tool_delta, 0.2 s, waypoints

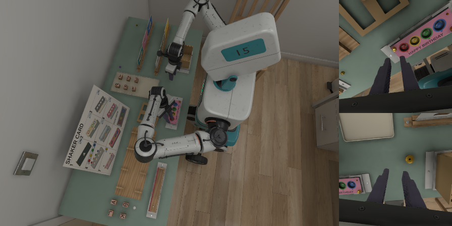R 55 1089 634, 0 100 0, 43 0 90, 32. L 38 1114 356, 26 94 -22, 65 0 76, 22. Base. Camera 1191, 3 94 33, 100 -3 0

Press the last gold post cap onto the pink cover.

R500500499500500500500 L500500501500500501500 B499500506
